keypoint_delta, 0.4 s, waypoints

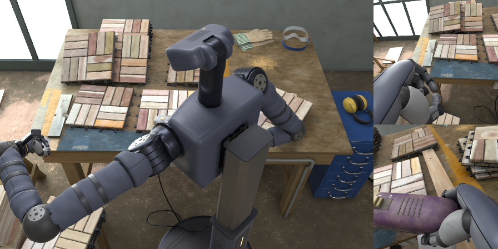R 59 1256 1022, -62 72 31, 53 10 84, 39, tips 15 12 127, 19 73 125, 4 59 126, -12 58 122, -27 61 109. L -494 1057 810, 43 88 19, 41 0 -91, 0, tips 18 -37 106, 19 -56 108, 6 -44 74, -10 -40 66, -21 -39 60. Base. Camera 1380, 0 75 66, 100 -1 0

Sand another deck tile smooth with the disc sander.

R504499497502495518485491492t509523498i501480494m500489495l499500500 L501500499500500501500500501t500500500i500500500m500500500r500501500l500500500 B500500617
